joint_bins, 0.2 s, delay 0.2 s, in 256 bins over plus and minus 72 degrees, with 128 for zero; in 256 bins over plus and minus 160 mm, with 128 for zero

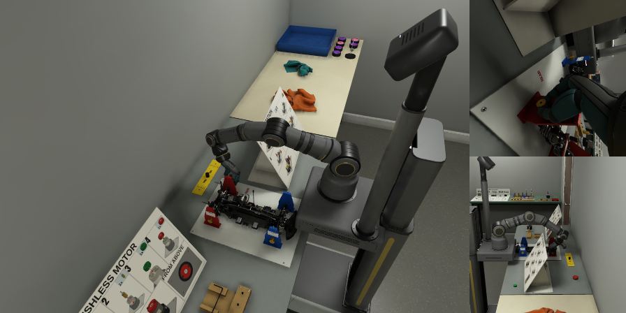R joints -12 63 -22 63 37 94 155, 497 62 50, 11 43 -90, -99 0 -12, 4, tips 11 29 104, 13 54 105, 6 37 55. Torso joints 583. Base. Camera 68 870 1066, 32 -66 -68, -92 -39 -6

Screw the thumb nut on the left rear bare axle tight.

128 128 128 128 128 128 128 0 128 128 128 128 128 128 128 128 128 128 128 128 128
